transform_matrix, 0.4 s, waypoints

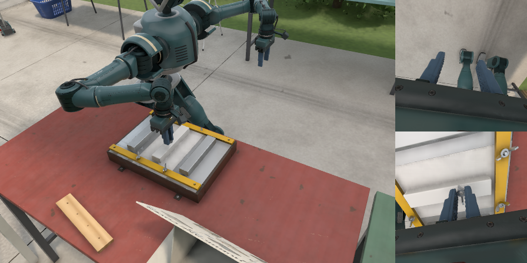R 290 -408 122, 0 -1 -100, 3 -100 1, 14. L 386 235 144, 1 0 -100, -4 -100 0, 57. Base. Camera 814 -999 842, -42 62 -66, 85 52 -5
right matrix: 1.000 0.028 -0.001 0.290 0.028 -1.000 -0.011 -0.408 -0.001 0.011 -1.000 0.122; gripper: 0.014
left matrix: 0.999 -0.036 0.009 0.386 -0.036 -0.999 -0.002 0.235 0.009 0.001 -1.000 0.144; gripper: 0.057
base: 0.000 0.000 0.000

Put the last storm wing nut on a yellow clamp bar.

right matrix: 0.869 0.495 0.000 0.322 0.495 -0.869 0.001 -0.290 0.001 -0.001 -1.000 0.119; gripper: 0.000
left matrix: 0.999 -0.036 0.009 0.386 -0.036 -0.999 -0.002 0.235 0.009 0.002 -1.000 0.144
